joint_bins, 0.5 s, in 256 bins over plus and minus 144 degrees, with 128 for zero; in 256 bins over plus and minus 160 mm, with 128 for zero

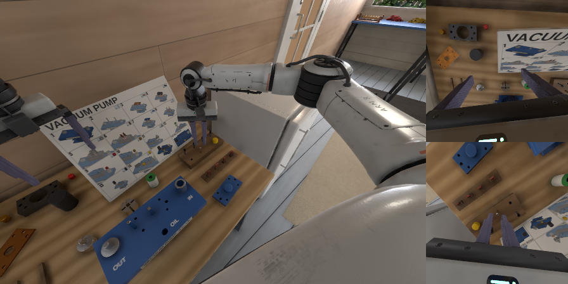R joints 90 28 -96 75 -88 84 -112, 552 -168 873, 0 0 -100, 37 93 0, 22. L joints 107 36 -103 79 -76 89 -106, 540 221 978, 0 0 -100, 53 -85 0, 128. Torso joints 340. Base. Camera 143 -34 1310, 63 -29 -72, -42 -91 0

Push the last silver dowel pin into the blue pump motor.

126 128 127 127 127 126 128 44 128 128 128 128 128 128 128 255 128 128 128 128
